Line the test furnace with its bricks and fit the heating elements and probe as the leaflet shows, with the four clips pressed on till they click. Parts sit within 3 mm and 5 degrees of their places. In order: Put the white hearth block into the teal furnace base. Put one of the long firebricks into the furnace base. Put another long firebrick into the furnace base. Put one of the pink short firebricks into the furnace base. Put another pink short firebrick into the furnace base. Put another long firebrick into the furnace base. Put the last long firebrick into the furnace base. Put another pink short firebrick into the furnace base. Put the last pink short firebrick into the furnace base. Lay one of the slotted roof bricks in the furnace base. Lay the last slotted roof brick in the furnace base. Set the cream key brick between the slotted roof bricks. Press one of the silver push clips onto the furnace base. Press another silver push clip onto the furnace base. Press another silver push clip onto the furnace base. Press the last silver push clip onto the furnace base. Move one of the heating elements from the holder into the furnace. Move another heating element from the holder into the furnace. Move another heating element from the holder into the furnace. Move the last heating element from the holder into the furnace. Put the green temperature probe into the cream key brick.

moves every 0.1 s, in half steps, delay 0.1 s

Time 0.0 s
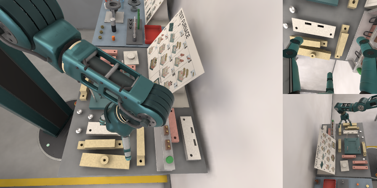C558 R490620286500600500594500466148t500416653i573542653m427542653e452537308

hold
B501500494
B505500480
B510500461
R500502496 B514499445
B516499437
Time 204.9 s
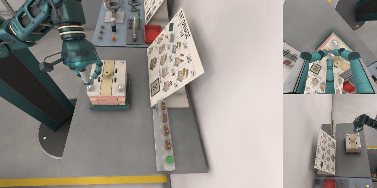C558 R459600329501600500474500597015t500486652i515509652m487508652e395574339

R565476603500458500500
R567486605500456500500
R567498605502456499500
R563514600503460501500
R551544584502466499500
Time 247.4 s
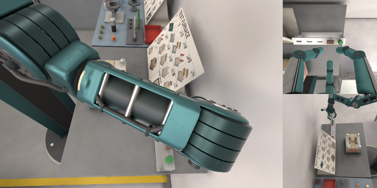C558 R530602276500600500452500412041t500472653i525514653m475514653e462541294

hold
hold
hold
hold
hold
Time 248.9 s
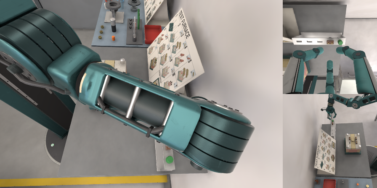C558 R528601277500600500452500412041t500472653i525514653m475514653e462542293

hold
R499506498
R500518500e497522502
R500534500e498540501
R498548501e498552501
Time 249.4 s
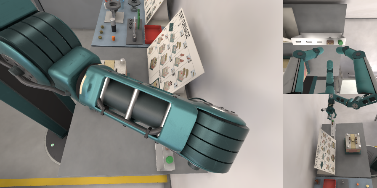C558 R528605277500600500452500412041t500472653i525514653m475514653e462546293

R500554500e498550501
R500558500e498548501
R502552499e498546501
R502538499e498548501
R500520500e498534501
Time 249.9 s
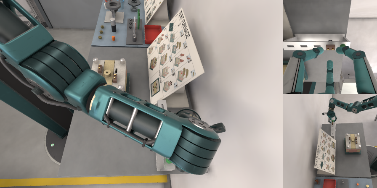C558 R528617277500600500452500412041t500472653i525514653m475514653e462556293

hold
R500500500
hold
hold
R500504500
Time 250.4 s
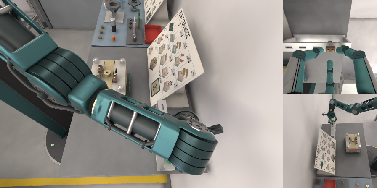C558 R528619277500600500452500412041t500472653i525514653m475514653e462560293

R503522498
R507540496
R504548495499498498500
R502544496
R500528500
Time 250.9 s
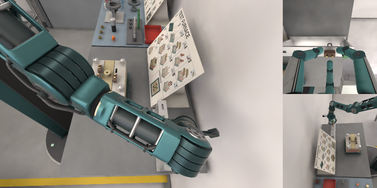C558 R529627276500600500452500412041t500472653i525514653m475514653e463558293

hold
hold
R500500500t500503500i497498500m502499500
Rt500505500i495497500m504497500
Rt500505500i495497500
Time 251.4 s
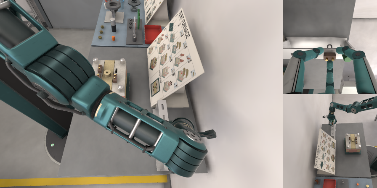C558 R529629277500600500452500412036t500474653i522513653m477513653e464557292

Rt500505500i495497500m504497500
Rt500505500i495497500m504497500
Rt500505500i495497500m504497500
Rt500505500i495497500m505497500
Rt500505500m501500500
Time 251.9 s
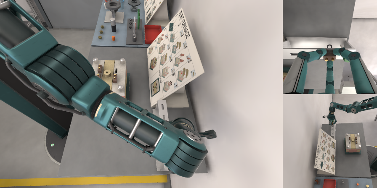C558 R529629276501600500452500412022t500482653i516509653m482511653e464557292

Rt500506499i499500499
Rt500506499
Rt500502499i495497498m506496498
Rt500504498i490494496m512493495
Rt500508495i487492493m516491492
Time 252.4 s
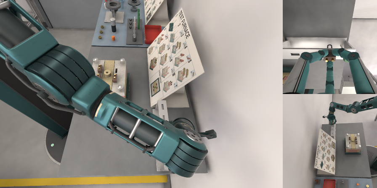C558 R529629276501600500452500412018t500485653i513508652m481511653e464557292

hold
Ri490495495m514492493
Rt500506498
Rt500506497i490494495
hold
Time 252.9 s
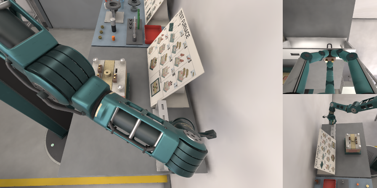C558 R529629276501600500452500412014t500488651i510506651m481511653e464557292

hold
R500496500
R500484500e500482500
R500466500e500464500
R500450500e500454500
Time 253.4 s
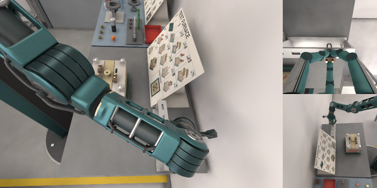C558 R529627276500600500452500412013t500489651i510506651m481511653e464556292

R498444501e497458502
R498446501e498456501
R500450500t500504498i493496496m513492494e500454500
R500460500t500502499i495497497m511493495e502452499
R500472500e503454498
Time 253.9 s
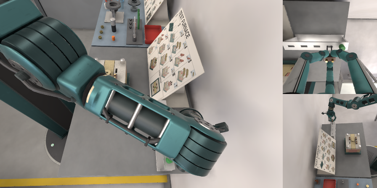C558 R529612276500600500452500412013t500488651i510506651m481511653e463542292

R500488500e503474498
hold
hold
hold
hold
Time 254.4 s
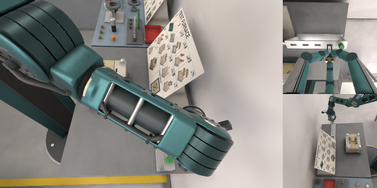C558 R529611276500600500452500412014t500488651i510506651m481511653e464539292

R498472501
R497442507
R488418522
R474412540t500505498i492495496m514492494
R455428564i491495495m515491493
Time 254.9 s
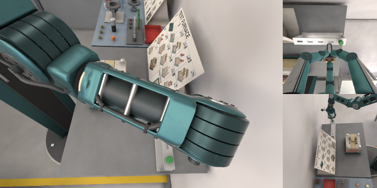C558 R528599279501600499452500412014t500488651i510506651m481511653e461543294

R442452587501502502500
R435474603
R433484607
R430490606
R430492606
